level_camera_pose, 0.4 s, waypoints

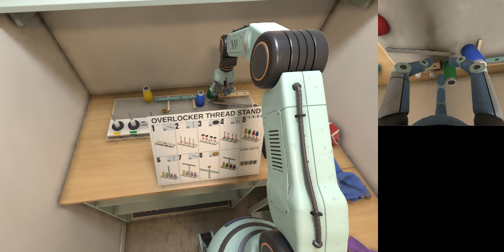R 156 582 631, 0 99 11, -84 -6 54, 38, tips 0 -27 147, 24 13 147, -23 13 146. Base. Camera 707, 0 81 58, 100 0 0
R539645408500599511416494554038t500500500i500500500m500500500 B500500500

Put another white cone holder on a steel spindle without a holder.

R564657435501597525417487554038t500501499i498499500
